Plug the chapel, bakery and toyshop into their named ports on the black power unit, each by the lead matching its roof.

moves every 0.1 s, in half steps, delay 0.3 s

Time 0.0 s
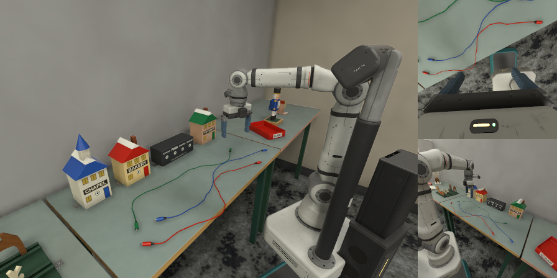C526 R532597464501600500586499550110e619540430

hold
B500500503
B500500510
B500500521
B500500536
R499500498 B500500550
R499500498 B501500563
B501500576
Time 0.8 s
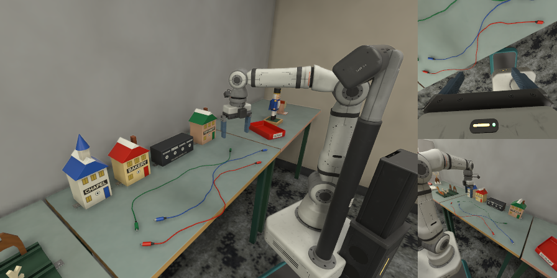C526 R531597462501600500585499552110e619540430

B501500587
R500500498 B501500599
B501501607
R498502500500498500500 B501501615
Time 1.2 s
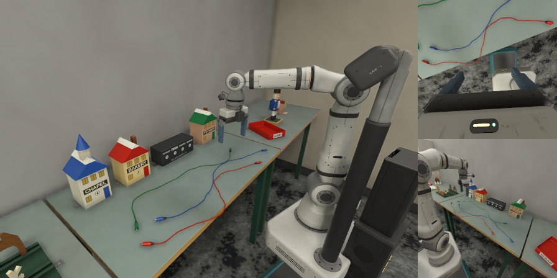C526 R527597452501600500580499560110e617540429

R500500498 B501501620
B502502624
B502502625
B499500623
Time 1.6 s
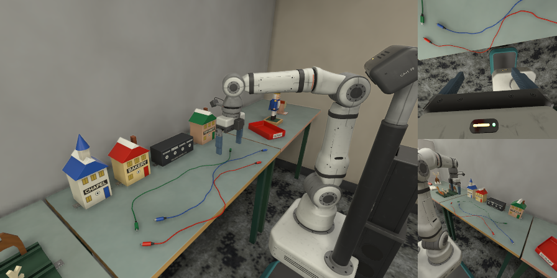C526 R523598428501600501564499577110e616540427

B500502619
B501504613
R494504499 B498500604
B499502598
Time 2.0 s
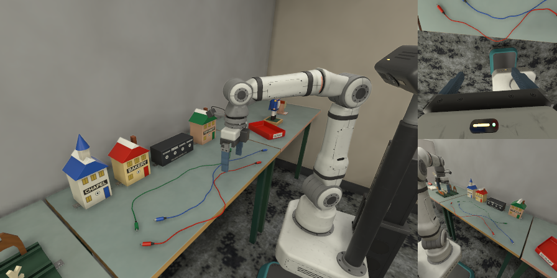C526 R524597402500600501543500590110e613540424

B501504586
R491506496 B498501575
B498501564
R501498502 B500504552
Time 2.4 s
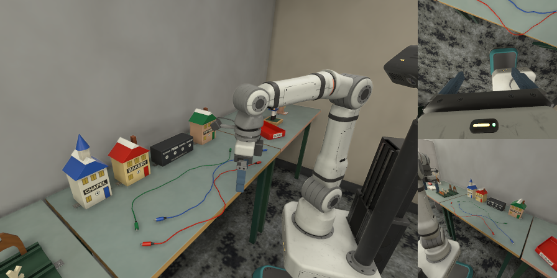C526 R528597379500600501522499598110e612540420

B499503539
R501500504500502500500 B499502526
R503496505 B503503518
B514503518
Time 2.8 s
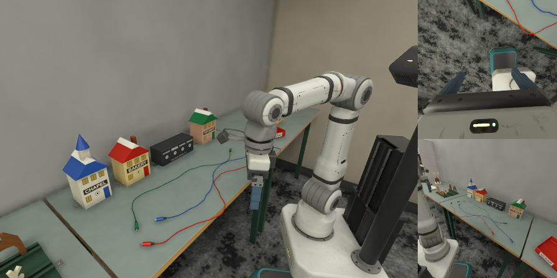C526 R533598366500600501509499600110e611540418

B528503521
B540502522
B546501521
B545500522
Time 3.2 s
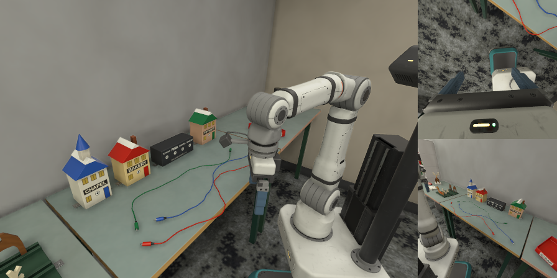C526 R534597362500600501505499600110e610540417

B540500523
B530501518
R502500500 B517501511
hold
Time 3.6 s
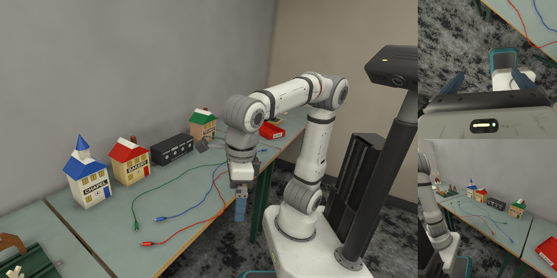C526 R519597356500600501498499600110e593540415

hold
hold
hold
R500502500 B500500500
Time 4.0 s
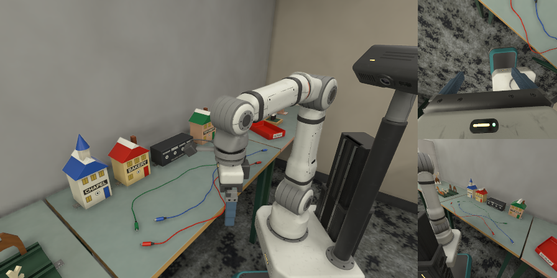C526 R515597354500600501496499600110e585540415

R502512500e500512500
R500528500e500530500
R500544500e500544500
R500554500e500546500
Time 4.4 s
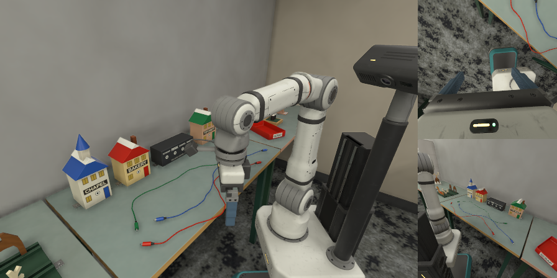C526 R515598354500600501496499600110e585540415

R500554500e500544500
R500548500e500544500
R500542500e500544500
R500536500e500544500
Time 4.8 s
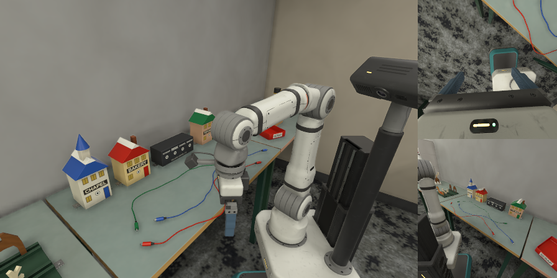C526 R515606354500600501496499600110e585547415

R500522500e500536500
hold
hold
hold
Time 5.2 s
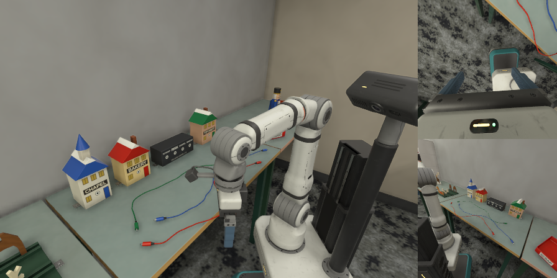C526 R515615354500600501496499600110e585555415

hold
hold
R490504506500496502460
R482508512499490504460
R470512519500482506460
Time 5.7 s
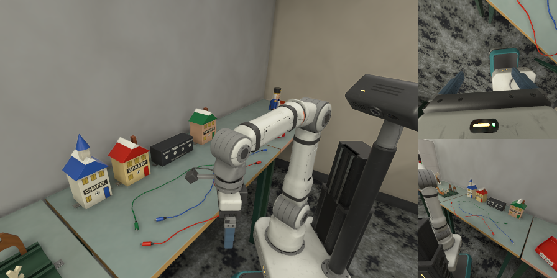C526 R515616354500600501496499600110e585558415

R461516525500474508460
R449520530498468510460
R441524537497466512460
R441524539497464514460
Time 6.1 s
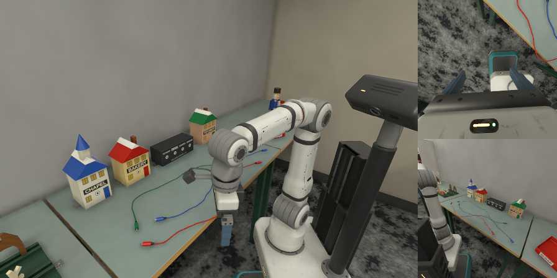C526 R512617356498600501489499599098e585558415

R441524537497464514461
R441524537495464513500
R439524536495464511500
R441524537495464511500
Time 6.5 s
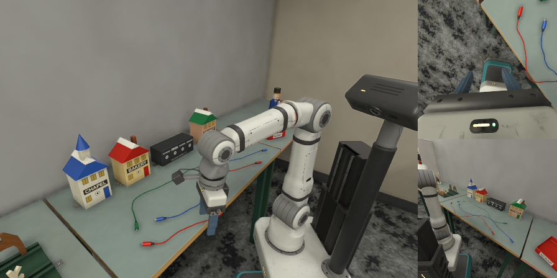C526 R501621363491600497467499594062e584558415

R442524535493464511500
R444524535493462511500
R442524535493462511500
R444526535491464510500
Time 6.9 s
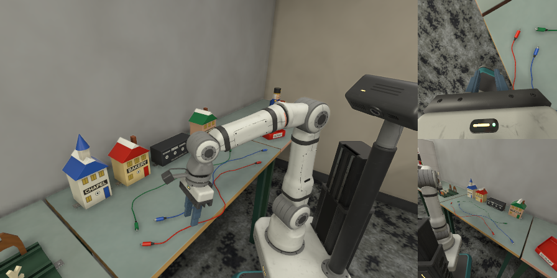C526 R489626370485598491444500583032e582558415

R444526533492464508500
R444524533490464508500
R444526533490462508500
R446526536490464508500
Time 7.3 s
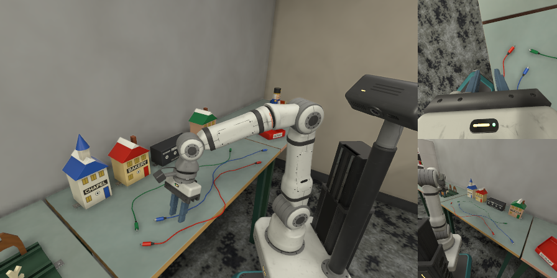C526 R479631376483597482427500568032e576558414

R446526534490464508500
R446526534490464506500
R446528534489462503500
R448528534489462503500
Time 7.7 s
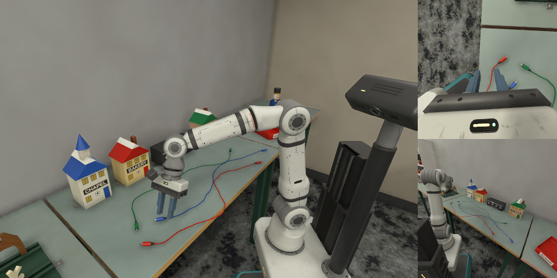C526 R468636383484594471412500548032e566560414

R448528534489462503500
R450528535489464503500
R450530535489464501500
R450532533487464501500
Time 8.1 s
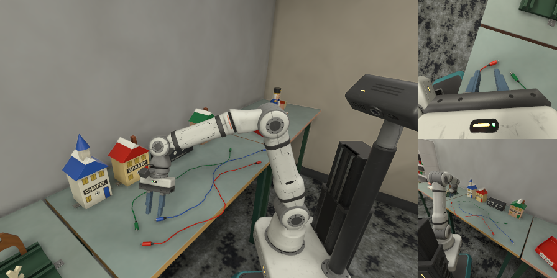C526 R458641390490591460403500524032e551564416

R450532533488464499500
R452534533488464499500
R457534532488464497500
R464534526490468498500
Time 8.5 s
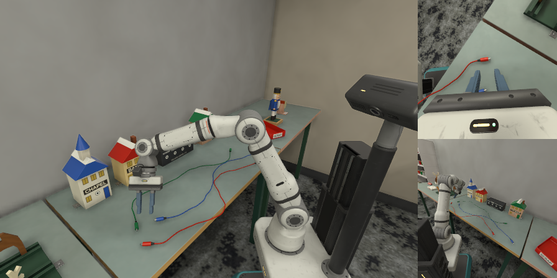C526 R448647397501588452400500498032e535572420

R472530520492476498500
R484522513496484499500
R492514506498490500500
R498508501498494500500
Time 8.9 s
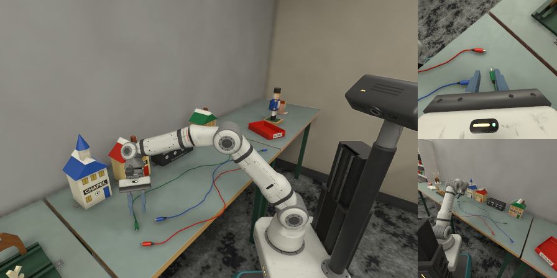C526 R438655404517583446404500471032e518585424

R500504500
hold
hold
hold
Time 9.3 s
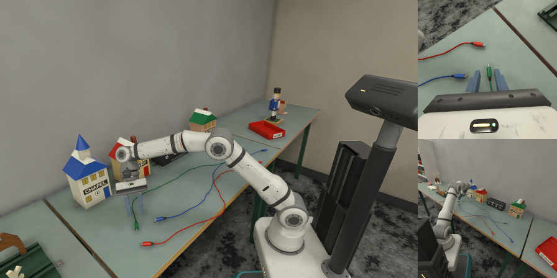C526 R435658406522581446407500463032e513590426

R500500500
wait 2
R500512492
R500526484
R500540484
R501546490
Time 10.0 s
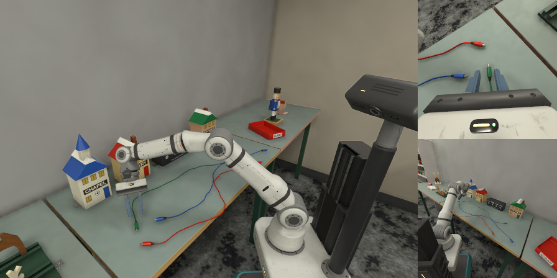C526 R435659406522581445407500463032e513590426

R500540498
R500530498
R500516500
R500510500
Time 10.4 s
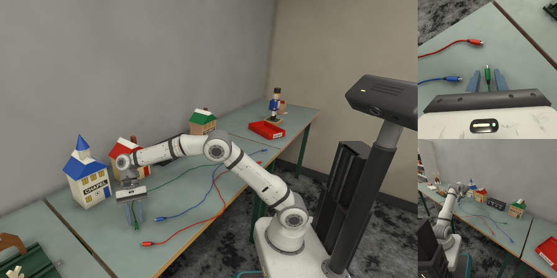C526 R435667403522581445407500463032e511592425

hold
hold
hold
R502500500500500500468
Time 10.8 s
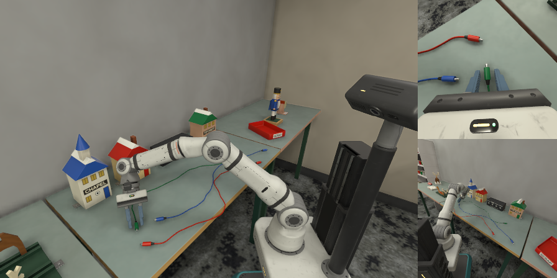C526 R435670403522581445407500463032e510593425

hold
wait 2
R498500500
hold
hold
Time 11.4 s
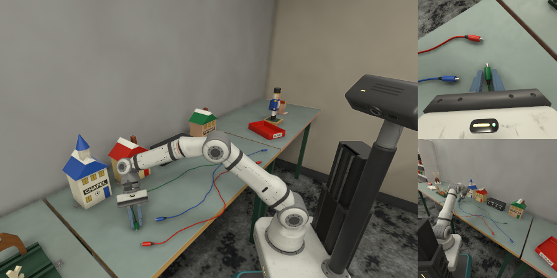C526 R436670403522581445407500463016e510593425

hold
R503492505
R507478514500504500500
R512466528500514500500
R518464544500524500500
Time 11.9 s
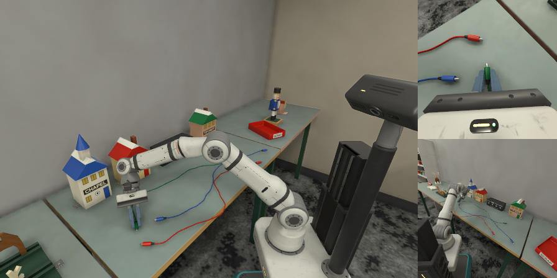C526 R435670403522581445407500463013e510593425

R523468557500532500500
R523474564500538500500
R523480566500542500500
R520486561500542500500
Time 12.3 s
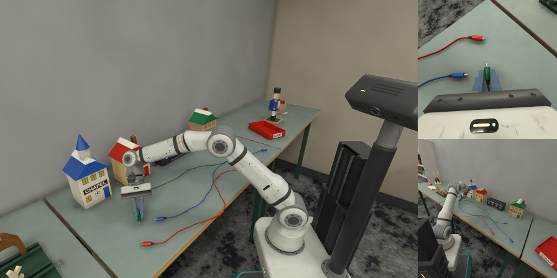C526 R437665408517581444404500471013e515588427

R518488558500542500500
R517490556502542500500
R517490556502542500500
R515492553500542500500
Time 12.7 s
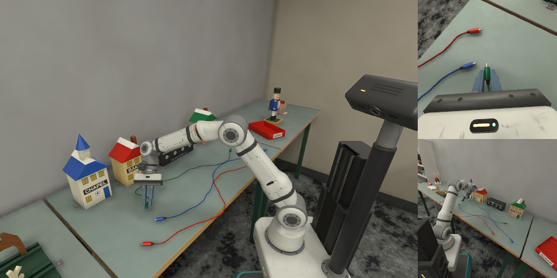C526 R442661422499581441400500502013e525580432

R513494553500542500500
R514494551500542500500
R514492551500542500500
R514494551500542500500
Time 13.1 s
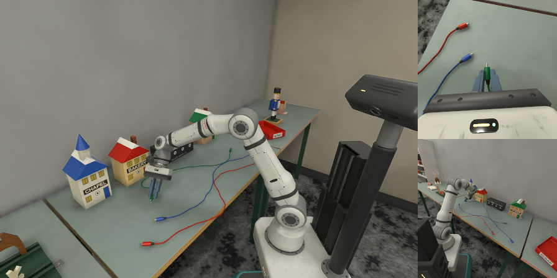C526 R445659433482581444405500531013e535574435

R512496550500542498500
R512496550500542498500
R512496550500542500500
R513496553500542500500
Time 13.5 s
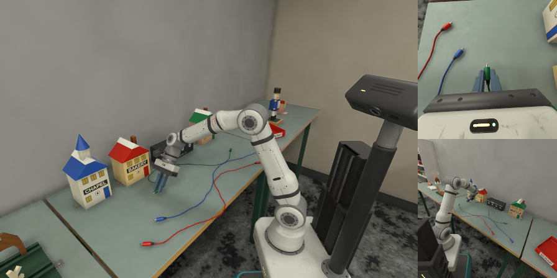C526 R448658443466581452418500557013e543570436

R513498553502542500500
R511498552502542500500
R514498551500542500500
R514498551500542500500
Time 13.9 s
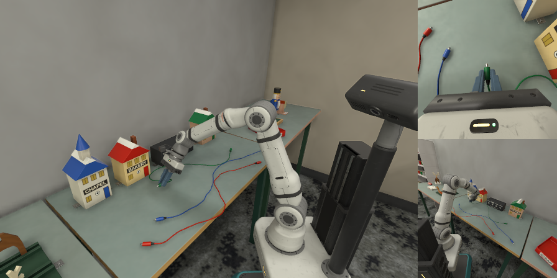C526 R451657453454581463438500578013e550567436

R513498555500542500500
R513498555500542500500
R513500555500542500500
R515500555500542500500
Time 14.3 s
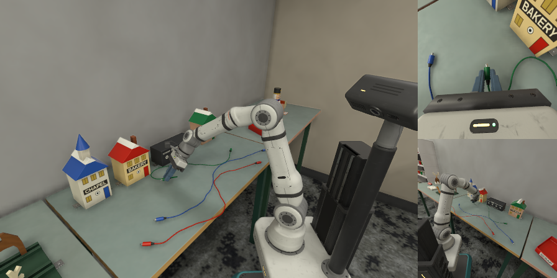C526 R453657463445581478463500593013e555564435

R514500557500542500500
R514500559500542500500
R513502561500544500500
R512502565500544500500
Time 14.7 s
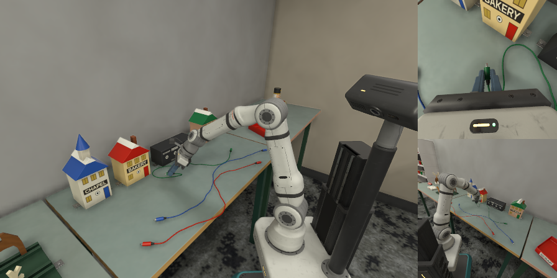C526 R456657474441581495491500600013e558563434

R512502567500542498500
R509504568500542498500
R506506574500542500500
R500506581501542502500
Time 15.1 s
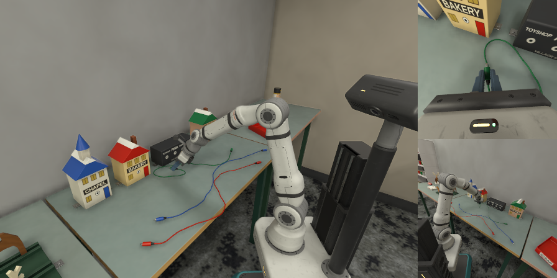C526 R459657487442581512521500598013e559563434

R490508578500540500500
R481510565500534500500
R476508547500524500500
R478504531
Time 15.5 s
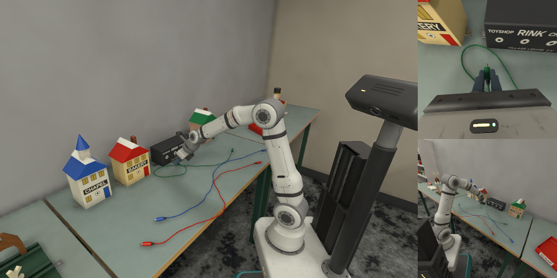C526 R459658502448581528547500588013e556565438

R483500516500504500500
R492500508
hold
hold
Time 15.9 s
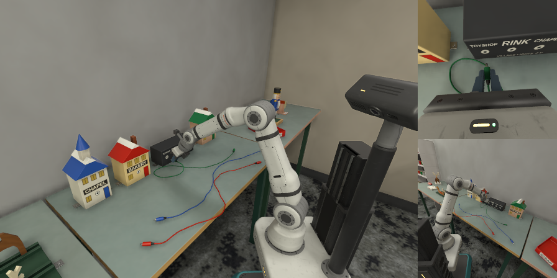C526 R455660511453581535559500581013e550568442

hold
hold
hold
R490498506
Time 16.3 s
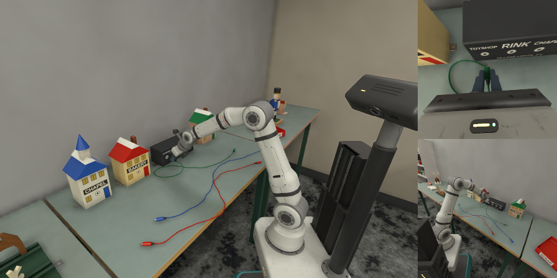C526 R454660512453581535559500580013e549569443

R481498510
R477500511
R479500509
R485500509
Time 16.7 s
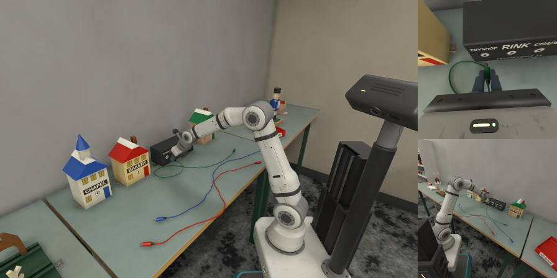C526 R453659512453581535559500580013e549569443

R487500509
R490500508
R490498508
R489498510
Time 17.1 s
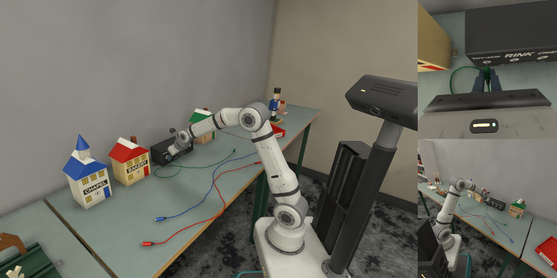C526 R449660514453581535559500580013e546571445

R485500511501500502500
R485500511
R482500512
R478500515
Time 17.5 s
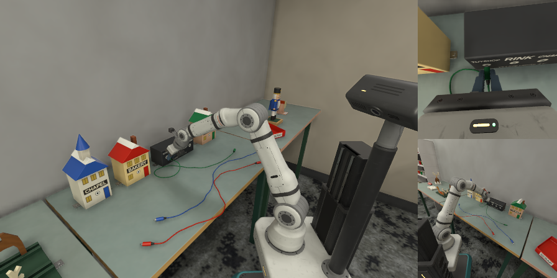C526 R448659515454582535560500580013e544572446

R475500516
hold
R480500514
R480500514503500505500
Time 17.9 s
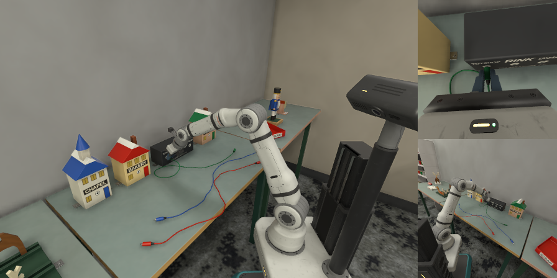C526 R447659516454582534560500580013e543573447

hold
hold
R488500507
R495500503
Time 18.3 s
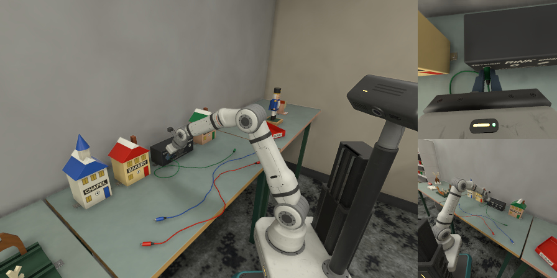C526 R447659516454582534560500580013e543573447

R500500500
R502500499
hold
hold
R502500499500500500519
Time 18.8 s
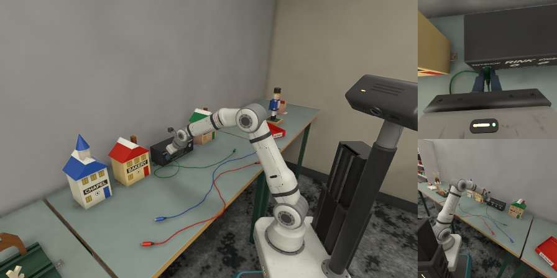C526 R447659516453581535560500580013e543572447

hold
hold
hold
hold
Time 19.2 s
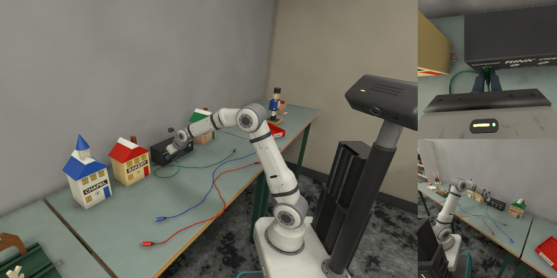C526 R447659516453581535560500580013e544572446

hold
R500498498
R508490494
R521478489
R544468489500508500500
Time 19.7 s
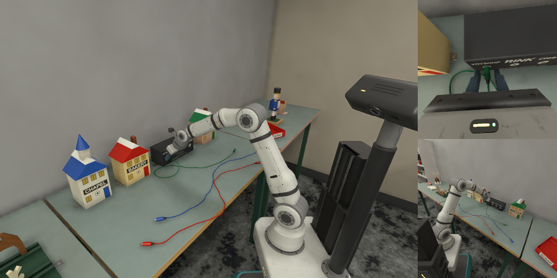C526 R447660516453581535560500580032e544572446

R567464494500516500500
R591468507500526500500
R609474519500534500500
R614484529498540500500
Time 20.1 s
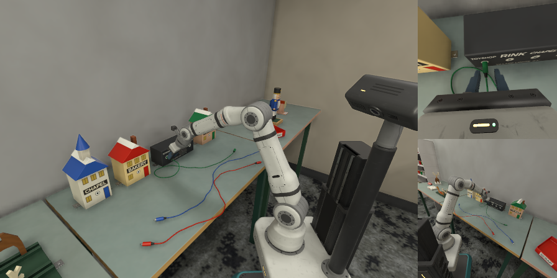C526 R453655514454581537562500578032e548569444

R611490534498542500500
R604494537500542498500
R598496537500542498500
R592496536500544498500
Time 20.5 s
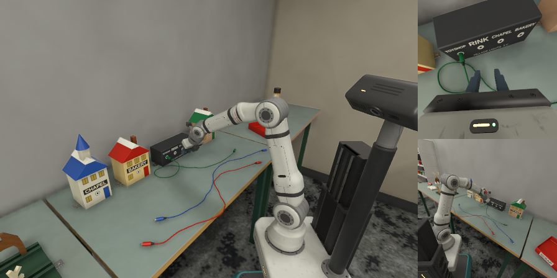C526 R474650518463581546579501562032e560564438

R590498535500544500500
R586498534500544500500
R584502534500542500500
R580502533500542498500
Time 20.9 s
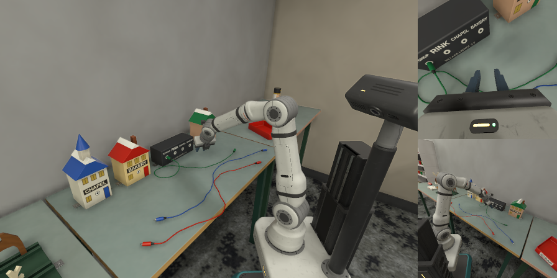C526 R491650524477581554592500540032e566561435

R581502531500542498500
R581500531500544500500
R580502533498544500500
R578502532498542500500
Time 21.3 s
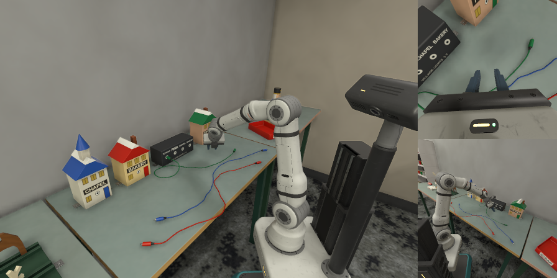C526 R508650531493581559599500511032e569561435

R577504532500542500500
R579504530500542498500
R581504531500542498500
R578504532500542500500
